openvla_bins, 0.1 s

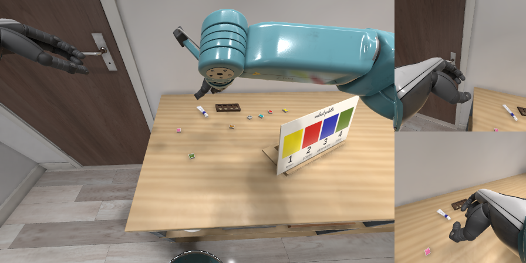R 30 -119 414, -39 31 87, 74 -45 49, 20, tips 16 22 107, 17 71 108, 6 43 74. L -258 -148 283, 55 5 83, 56 71 -42, 34, tips 15 -22 124, 24 -70 125, 7 -71 125. Base. Head 3 47. Camera 1201, 0 -68 -73

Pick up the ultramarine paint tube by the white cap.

130 131 142 121 136 130 45 129 133 127 129 123 126 128 128 126 128 128 128 128 128 128 72 128 134 129 129 125 129 128 125 129 128 128 128 128 128
